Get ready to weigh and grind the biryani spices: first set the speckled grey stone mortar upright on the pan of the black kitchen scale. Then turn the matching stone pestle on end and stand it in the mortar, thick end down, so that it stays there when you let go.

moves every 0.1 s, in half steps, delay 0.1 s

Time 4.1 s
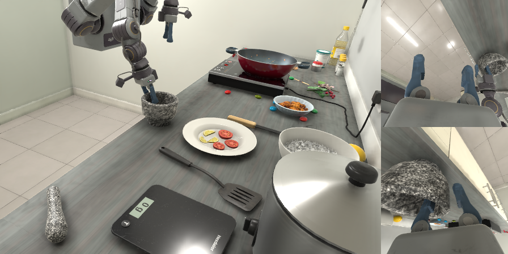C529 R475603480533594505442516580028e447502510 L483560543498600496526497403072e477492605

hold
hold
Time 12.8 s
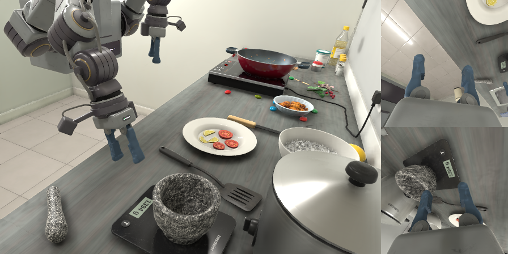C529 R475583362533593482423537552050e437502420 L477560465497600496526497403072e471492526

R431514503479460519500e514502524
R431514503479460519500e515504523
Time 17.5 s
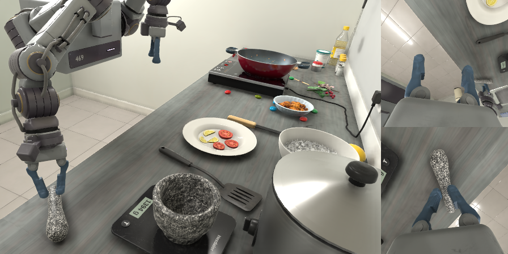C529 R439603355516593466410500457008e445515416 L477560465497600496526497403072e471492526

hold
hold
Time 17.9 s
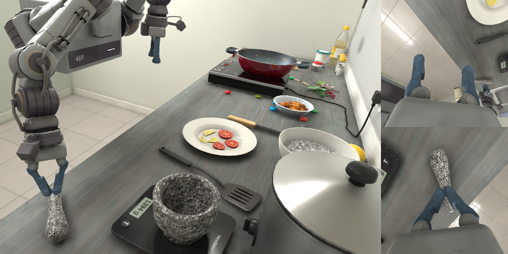C529 R439603355516593466410500457000e445514417 L477560465497600496526497403072e471492526

R500500500500500500540
R500500500500500500540
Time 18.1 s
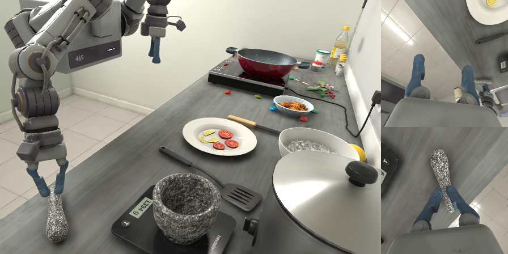C529 R439603355516593466410500457011e445514417 L477560465497600496526497403072e471492526

R500500500500500500535
hold
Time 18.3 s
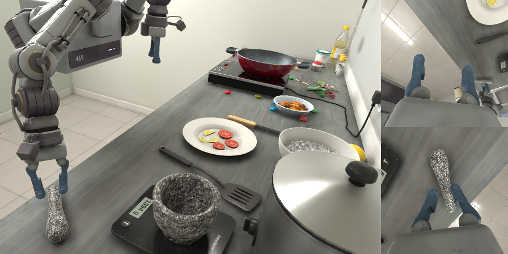C529 R439603355516593466410500457028e445514417 L477560465497600496526497403072e471492526

hold
hold
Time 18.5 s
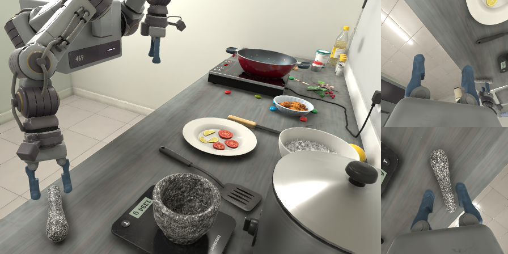C529 R439603355516593466410500457046e445514417 L477560465497600496526497403072e471492526

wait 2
R497504503
R495514509
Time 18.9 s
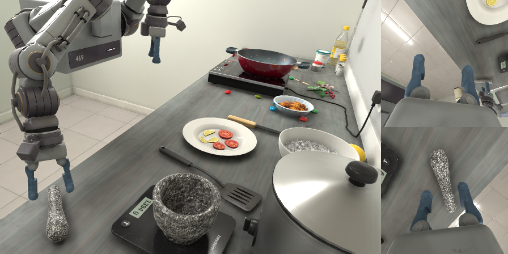C529 R439603355516593466410500457050e445514417 L477560465497600496526497403072e471492526

R496524512
R496536512
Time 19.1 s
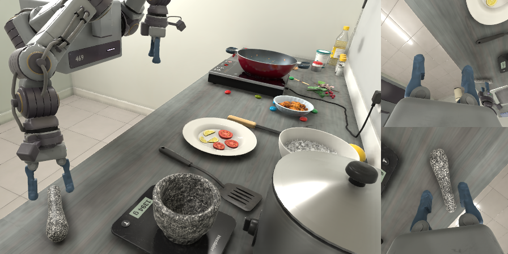C529 R439603355516593466410500457050e445515417 L477560465497600496526497403072e471492526

R499542507
R501546498
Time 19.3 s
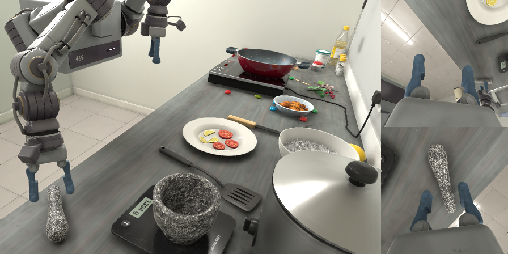C529 R438606356516593466410500457050e446516416 L477560465497600496526497403072e471492526

R504544493500498500460
R505538491500498500460
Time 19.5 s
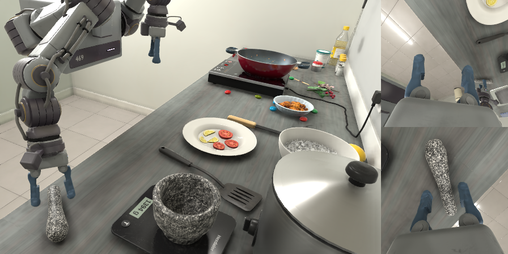C529 R438610356516593466410500457050e446518415 L477560465497600496526497403072e471492526

R505528491500500500460
R504516495500500500460
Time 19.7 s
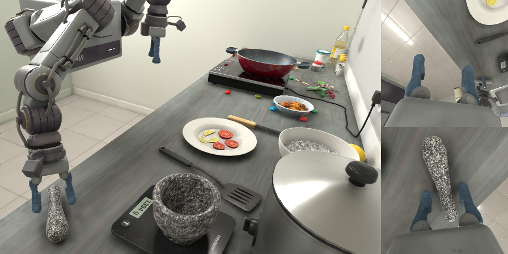C529 R439613356516593466410500457049e446521413 L477560465497600496526497403072e471492526

R501506498498500499460
R500502500498500499466
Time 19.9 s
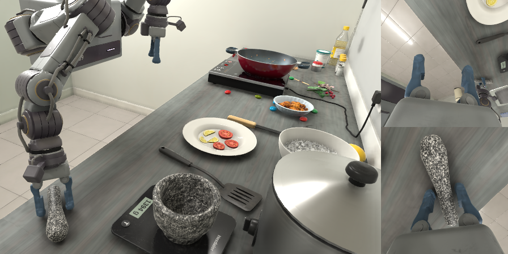C529 R439615355516593466410500457034e446522412 L477560465497600496526496403072e471492526

hold
hold
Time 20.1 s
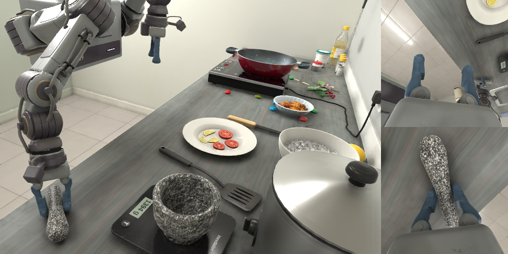C529 R439615355516593466410500457025e447522412 L477560465497600496526496403072e471492526

hold
hold
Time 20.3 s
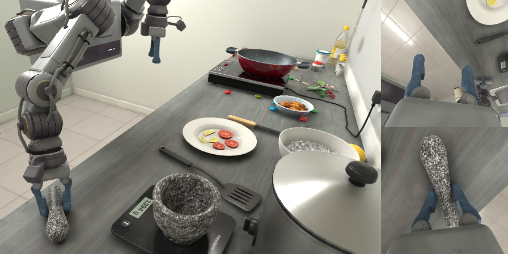C529 R439615355516593466410500457025e447522412 L477560465497600496526496403072e471492526

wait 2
R500490500
R500478500
R500460500
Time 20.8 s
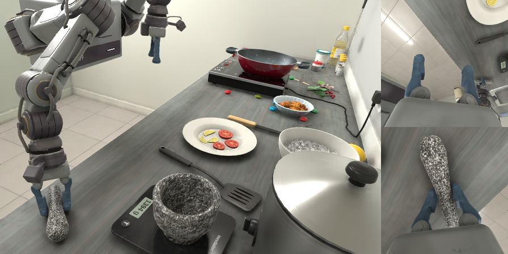C529 R439615355516593466410500457025e446522412 L477560465497600496526497403072e471492526

R501448498500500500500
R500444500
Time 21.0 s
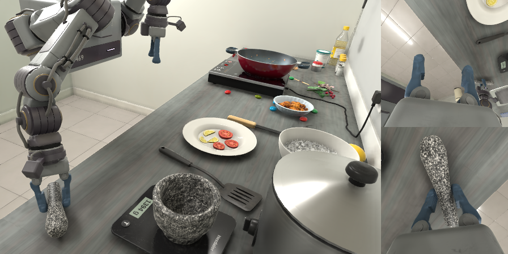C529 R439611355516593466410500457025e446520413 L477560465497600496526497403072e471492526

R498450499
R501464498
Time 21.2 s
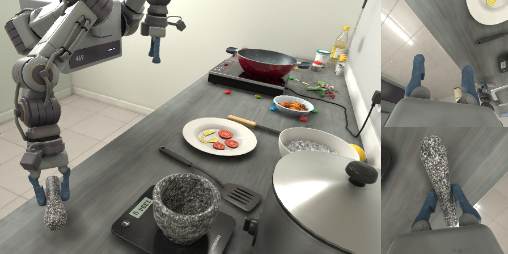C529 R439607355516593466410500457025e445517415 L477560465497600496526497403072e471492526

hold
hold
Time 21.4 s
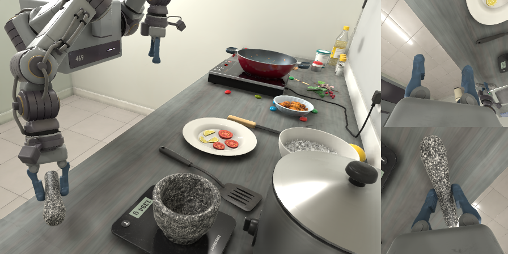C529 R439604355516593466410500457025e445515416 L477560465497600496526497403072e471492526

hold
hold
R506496502501504496500
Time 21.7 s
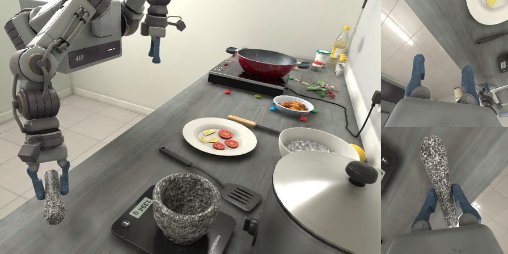C529 R439604355516593466410500457025e444514416 L477560465497600496526497403072e471492526

R513492503502508491500
R525486507504514485500
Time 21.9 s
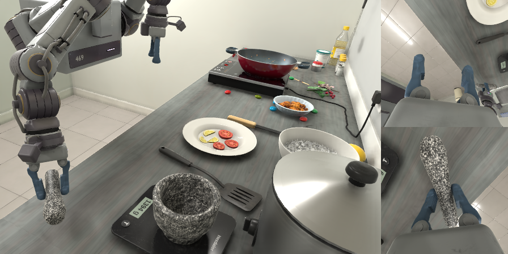C529 R440604355517593467409501458025e444514416 L477560465497600496526497403072e471492526

R535480508506518479500
R545472511509524474500e492480509
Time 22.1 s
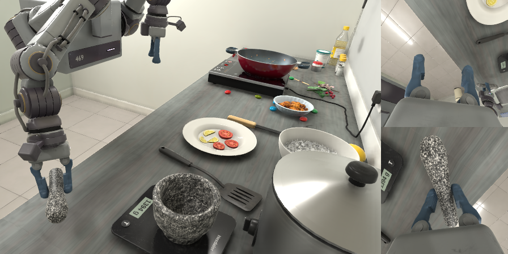C529 R442603356519592467408505461025e444513416 L477560465497600496526497403072e471492526

R554468513510528469500e488478508
R560462512512532466500e486472511
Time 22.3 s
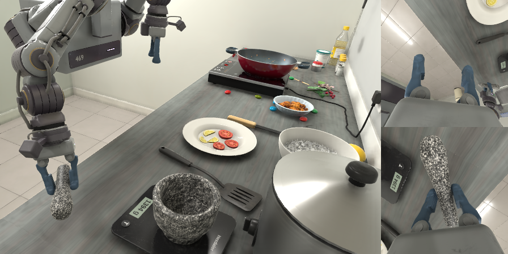C529 R445601357524592468406513468025e443512417 L477560465497600496526497403072e471492526

R562460512516534464500
R562454509518534465500
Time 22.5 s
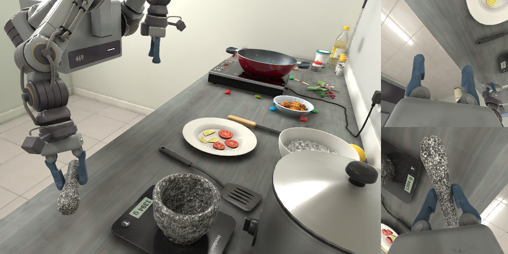C529 R450598358529590469405523478025e442510418 L477560465497600496526497403072e471492526

R562452509519532464500
R562452506521532465500
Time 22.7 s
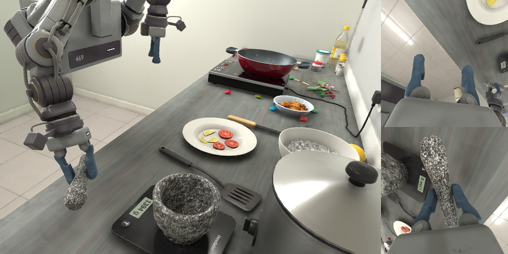C529 R455594359535589470406533488025e441507419 L477560465497600496526497403072e471492526

R562450506521532465500
R562450504522532466500
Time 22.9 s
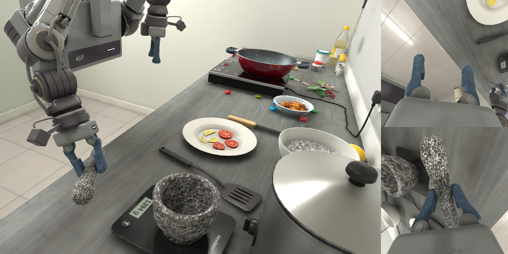C529 R460590359541587472410543499025e439504419 L477560465497600496526497403072e471492526

R560450505522530466500
R562450504525530466500
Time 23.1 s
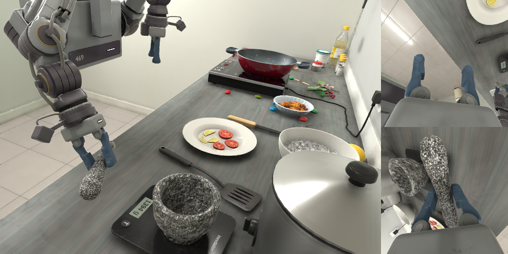C529 R465586360547584474414551510025e436502419 L477560465497600496526497403072e471492526

R561450501527530467500
R560452500527528467500
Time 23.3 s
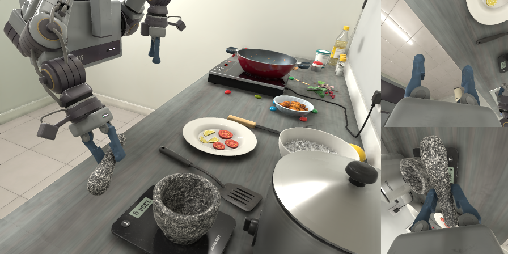C529 R470583360552582475421557521025e434500418 L477560465497600496526497403072e471492526

R559452497528528469500
R558456498529526467500
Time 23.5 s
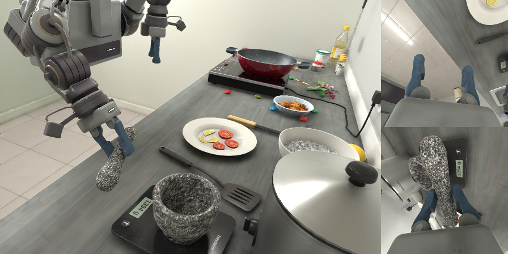C529 R475579360557579477428562532025e432499418 L477560465497600496526496403072e471492526

R558456496531526468500
R555460493531526468500
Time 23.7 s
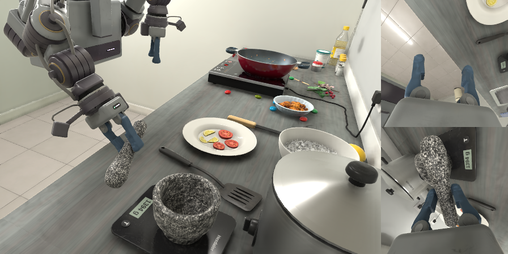C529 R480575360562575479437564543025e430498416 L477560465497600496526496403072e471492526

R553460492532526470500
R552464490534524471500e484508472
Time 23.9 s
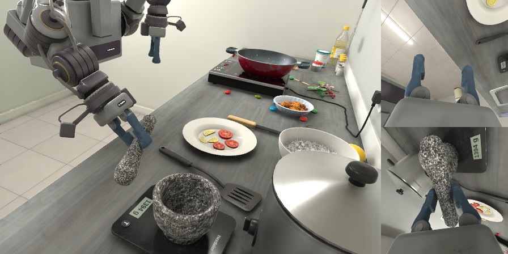C529 R485572359567572481446565553025e428498414 L477560465497600496526496403072e471492526

R550466489534524471500
R549470488537522471500
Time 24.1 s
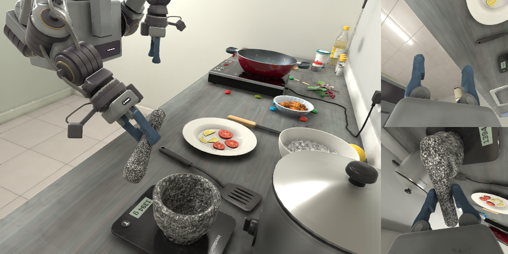C529 R489569359572568483455563563025e427499411 L477560465497600496526496403072e471492526

R547472487537522471500
R545472483538520472500
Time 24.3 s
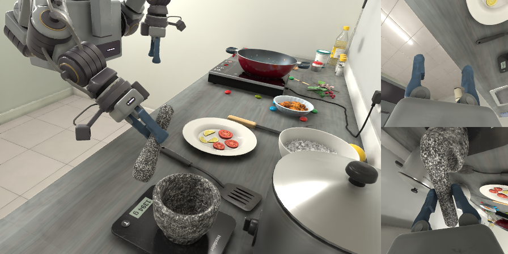C529 R493567358576563486464559572025e426500409 L477560465497600496526496403072e471492526

R544474481538520472500
R539478480540518473500
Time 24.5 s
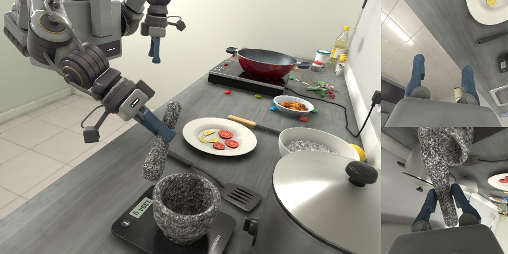C529 R497565357580559488473553580025e424502405 L477560465497600496526496403072e471492526

R538480479540518473500
R536486478541516474500
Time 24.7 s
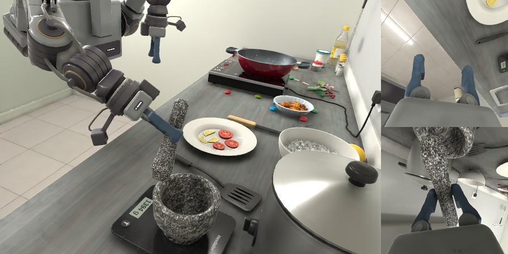C529 R500563355584554490481545587025e423504402 L477560465497600496526496403072e471492526

R536492478541514474500
R532500477543514476500
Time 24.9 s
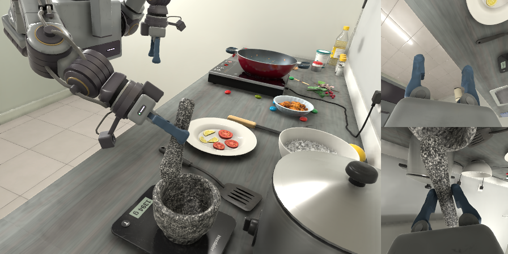C529 R503562353587549492488535593025e421507398 L477560465497600496526496403072e471492526

R529510477543512476500
R523528475543512479500
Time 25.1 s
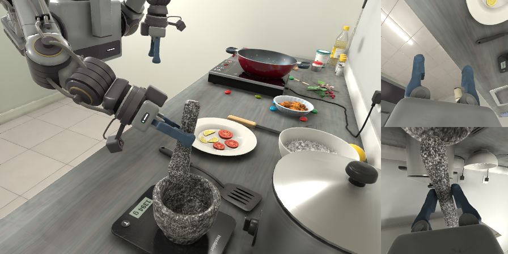C529 R506562352590544495494524597025e421511395 L477560465498600496526496403072e471492526

R519546474540510479500
R511566478531508484500
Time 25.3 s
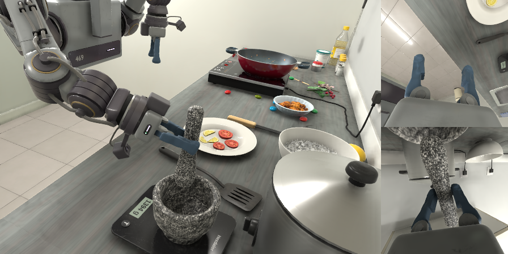C529 R508564350592539497498512599025e420517391 L477560465498600496526496403072e471492526

R504582485522504489500
R499586492
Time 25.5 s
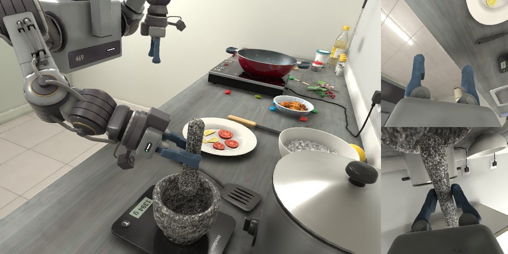C529 R509570348594535499500503600025e421524388 L477560465498600496526497403072e471492526

R498580496
R498564499
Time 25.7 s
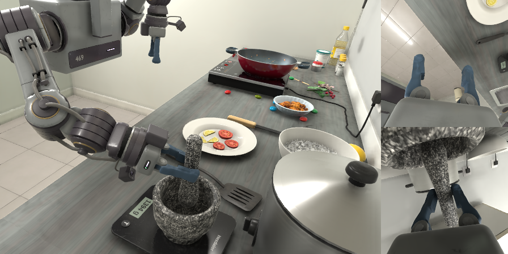C529 R509577347594534499501500600025e421531386 L477560465498600496526497403072e471492526

R500548500
R500528500
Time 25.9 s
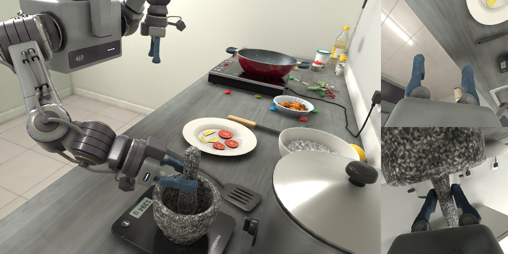C529 R509582347594534499501500600025e422536385 L477560465497600496526497403072e471492526

hold
hold
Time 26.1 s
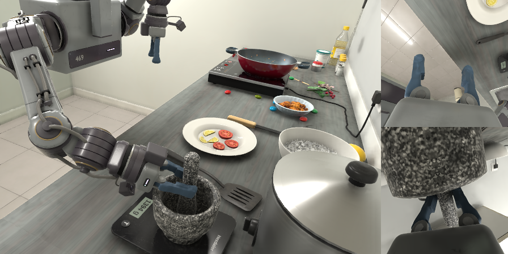C529 R509584347594534499501500600025e422538385 L477560465497600496526497403072e471492526

hold
R500500500
hold
R500502500
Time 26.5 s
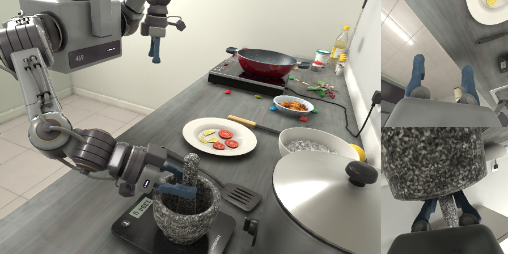C529 R509585347594534499501500600025e422538385 L477560465497600496526497403072e471492526

R500504500
R500508500
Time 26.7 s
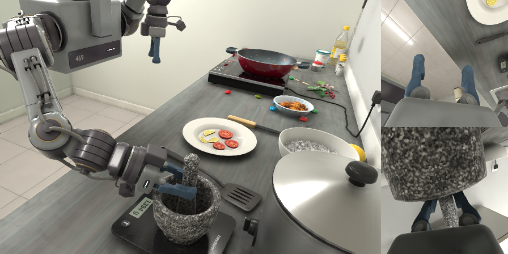C529 R509585347594534499501500600025e422539385 L477560465497600496526497403072e471492526

R500512500
R500512500
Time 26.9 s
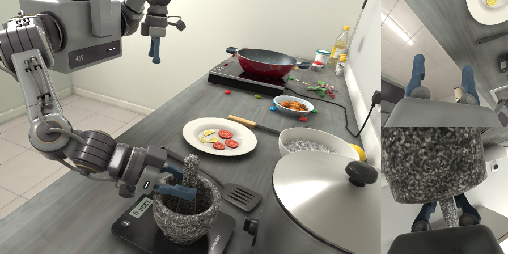C529 R509586347594533499501500600025e422539385 L477560465497600496526497403072e471492526

R500498500
hold
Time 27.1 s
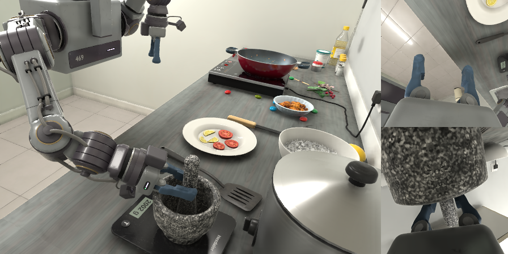C529 R509586347594533500500500600025e422539385 L477560465498600496526496403072e471492526

hold
hold
